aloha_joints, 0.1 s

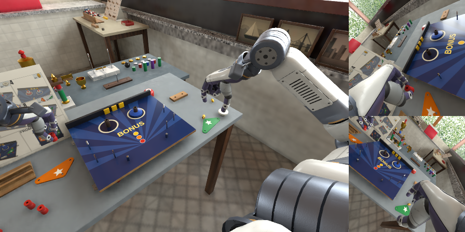R joints 146 110 -116 127 83 -87 15, 382 -441 1007, 0 0 -100, 100 10 0, 38, tips 15 11 125, 15 83 126, 6 43 74, -10 40 66, -22 39 60. L joints 63 11 -43 79 45 -83 8, 662 7 931, 1 0 -100, -80 60 0, 3, tips 15 -34 124, 16 -59 125, 7 -45 63, -10 -43 56, -22 -42 51. Torso joints 615. Base. Head -39 40. Camera 116 -54 1336, 59 -48 -65, -64 -77 0
[1.105, 0.184, -0.752, 1.373, 0.779, -1.452, 0.139, 0.03, 0.015, -0.034, 0.124, 0.016, -0.059, 0.125, 0.007, -0.045, 0.063, -0.010, -0.043, 0.056, -0.022, -0.042, 0.051, 2.555, 1.912, -2.028, 2.217, 1.454, -1.514, 0.253, 0.39, 0.015, 0.011, 0.125, 0.015, 0.083, 0.126, 0.006, 0.043, 0.074, -0.010, 0.040, 0.066, -0.022, 0.039, 0.060, 0.615, 0.000, 0.000, 0.000, -0.689, 0.704]

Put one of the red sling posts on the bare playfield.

[1.093, 0.099, -0.804, 1.441, 0.683, -1.507, 0.313, 0.00, 0.016, -0.046, 0.119, 0.018, -0.046, 0.120, 0.007, -0.045, 0.063, -0.010, -0.042, 0.056, -0.021, -0.042, 0.051, 2.555, 1.913, -2.028, 2.217, 1.454, -1.513, 0.253, 0.39, 0.015, 0.011, 0.125, 0.015, 0.083, 0.126, 0.006, 0.043, 0.074, -0.010, 0.041, 0.065, -0.021, 0.039, 0.060, 0.615, 0.000, 0.000, 0.000, -0.689, 0.703]
